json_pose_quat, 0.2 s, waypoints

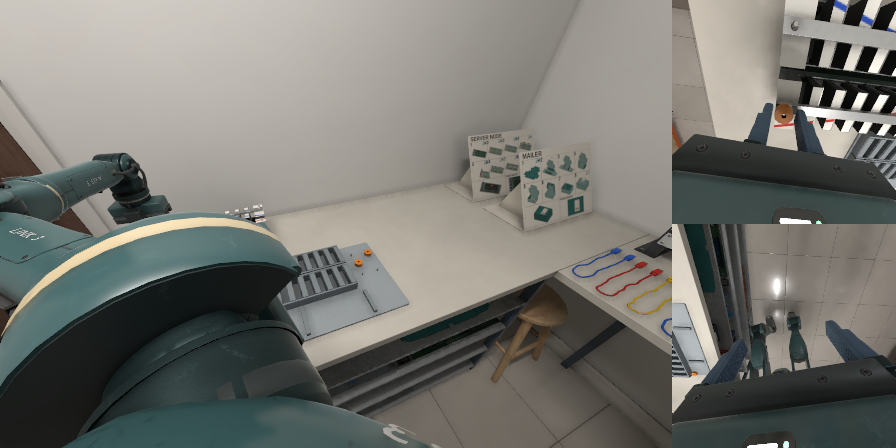R 398 -124 313, 0 0 -100, 0 -100 0, 110. L -36 759 135, 0 0 -100, 93 -36 0, 31. Base. Head 54 36. Camera 81 71 538, 48 65 -59, 81 -59 0
{"right": {"position": [0.398, -0.124, 0.313], "rotation": [0.000, -1.000, 0.000, 0.000], "gripper": 0.110}, "left": {"position": [-0.036, 0.759, 0.135], "rotation": [0.001, 0.825, 0.566, 0.000], "gripper": 0.031}, "base": [0.000, 0.000, 0.000], "head": [0.942, 0.628]}

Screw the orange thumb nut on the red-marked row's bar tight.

{"left": {"position": [-0.036, 0.759, 0.134], "rotation": [0.001, 0.670, 0.743, 0.000]}, "head": [0.939, 0.628]}
